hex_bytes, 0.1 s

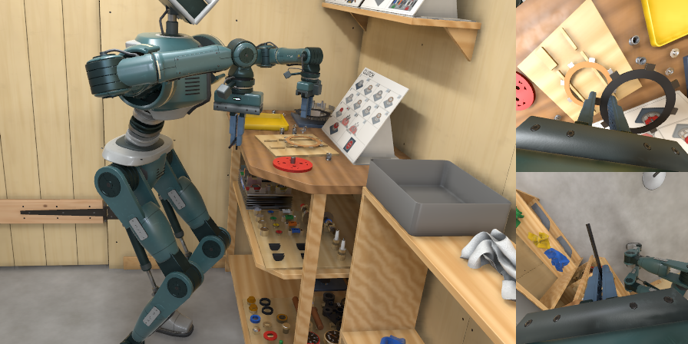R -27 362 1177, 0 100 0, -99 0 17, 4. L 207 435 1803, -1 100 1, 52 0 86, 23. Base. Camera 1388, 3 35 94, 100 -7 0

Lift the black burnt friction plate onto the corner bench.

800800800800800800FEE7216E28128077FC8A9FF2800800800
